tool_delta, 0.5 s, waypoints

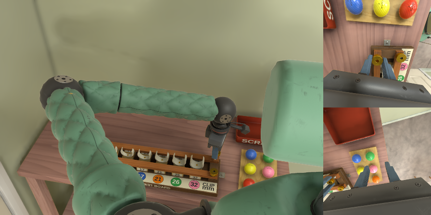R 426 879 796, -1 100 0, 98 1 -20, 44. L 188 938 788, 0 100 -1, -39 -1 -92, 28. Base. Camera 1022, -1 67 74, 100 1 0

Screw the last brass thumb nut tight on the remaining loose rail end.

R500500501500500500500 L501500503500500500491 B500500500
